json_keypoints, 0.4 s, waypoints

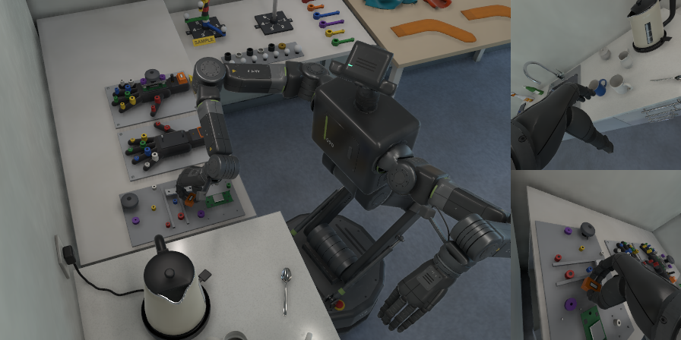R 517 -170 904, 2 -2 -100, 54 -84 2, 18, tips 15 30 124, 23 63 125, 6 63 125, -10 40 61, -21 40 54. L 353 504 1200, 0 0 -100, -100 0 0, 96, tips 15 12 123, 21 -106 124, 4 -106 125, -13 -107 122, -28 -104 102. Base. Camera 914 705 2250, -37 -50 -78, -83 55 4
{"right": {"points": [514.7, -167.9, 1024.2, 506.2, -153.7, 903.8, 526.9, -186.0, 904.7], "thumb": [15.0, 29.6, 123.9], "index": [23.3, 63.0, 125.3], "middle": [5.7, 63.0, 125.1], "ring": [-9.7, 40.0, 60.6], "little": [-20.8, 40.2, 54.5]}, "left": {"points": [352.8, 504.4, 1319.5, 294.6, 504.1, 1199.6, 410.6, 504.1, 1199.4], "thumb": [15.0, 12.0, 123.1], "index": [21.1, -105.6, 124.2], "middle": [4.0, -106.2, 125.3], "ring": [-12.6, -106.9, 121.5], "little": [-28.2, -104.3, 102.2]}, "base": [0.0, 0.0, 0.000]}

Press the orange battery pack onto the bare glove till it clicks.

{"right": {"points": [467.1, -229.4, 1066.4, 460.5, -222.6, 946.2, 477.0, -239.2, 946.7], "thumb": [17.9, 54.2, 115.0], "index": [21.6, 50.1, 121.1], "middle": [5.3, 51.3, 120.2], "ring": [-9.7, 40.9, 56.7], "little": [-21.1, 41.1, 51.8]}, "left": {"points": [351.9, 503.5, 1320.1, 293.7, 503.3, 1200.2, 409.7, 503.3, 1200.0]}}
